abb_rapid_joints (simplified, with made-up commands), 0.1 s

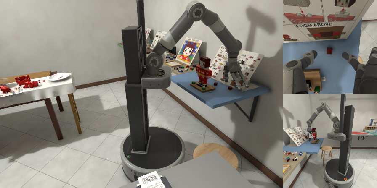R joints 4 34 20 103 -27 44 77, 622 130 845, 11 5 -99, 43 -90 0, 80, tips 0 -53 176, 30 124 157, 0 51 178, -30 124 157. Torso joints 685. Base. Camera 209 -1232 1427, -19 87 -45, 98 18 -7
MoveAbsJ [3.7,34.2,20.2,103.4,-27.1,44.3,77.3], v10, fine, tool0;
g_MoveTo 80.4;
Set_thumb [0.0,-53.0,176.1];
Set_index [30.3,124.3,157.4];
Set_middle [0.0,50.7,178.2];
Set_ring [-30.3,124.3,157.3];
Set_torso [685.0];
Set_base [0.0,0.0,0.0];

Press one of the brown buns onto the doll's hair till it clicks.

MoveAbsJ [3.7,34.2,20.2,103.4,-27.0,44.2,77.4], v10, fine, tool0;
g_MoveTo 80.0;
Set_thumb [0.0,-52.6,176.1];
Set_index [30.3,124.0,158.0];
Set_middle [0.0,51.3,178.2];
Set_ring [-30.3,124.2,157.5];
Set_base [0.2,0.0,0.0];
